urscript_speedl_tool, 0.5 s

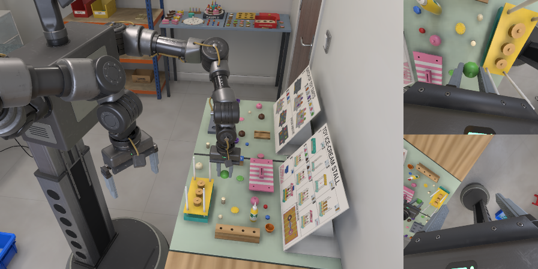R -178 583 557, 0 100 0, -74 0 -68, 110. L 73 891 881, 1 100 0, -99 1 16, 33. Base. Camera 1019, -1 62 78, 100 2 0

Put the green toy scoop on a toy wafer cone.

speedl(in_tool([0.000, 0.000, 0.000, 0.00, 0.00, 0.00]), a=5) # right
rq_move(0) # right
speedl(in_tool([0.088, 0.155, 0.027, 0.01, 0.00, -0.02]), a=5) # left
rq_move(255) # left
set_base([0.000, 0.000, 0.000])
